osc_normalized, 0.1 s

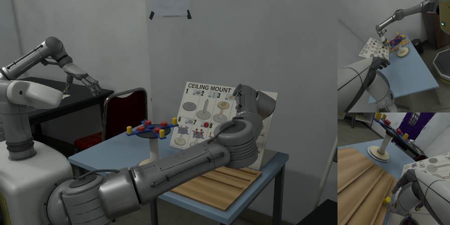R 731 -193 57, 0 0 -100, -9 100 0, 16, tips 15 28 134, 17 73 135, 7 47 80, -11 44 71. L 509 448 235, 0 0 -100, -36 93 0, 104, tips 6 35 118, 25 -136 118, 7 -137 118, -12 -138 114. Base. Camera -252 -830 611, 68 66 -31, 68 -73 -5

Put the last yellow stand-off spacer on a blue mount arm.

[0.004, 0.000, -0.056, 0.000, 0.000, 0.000, 0.69, 0.000, 0.000, 0.000, 0.000, 0.000, 0.000, 0.000, 0.000, 0.000, 0.000, 0.000, 0.000, 0.000, 0.000, 0.000, 0.000, 0.000, 0.000, -1.00, 0.000, 0.000, 0.000, 0.000, 0.000, 0.000, 0.000, 0.000, 0.000, 0.000, 0.000, 0.000, 0.000, 0.000, 0.000]
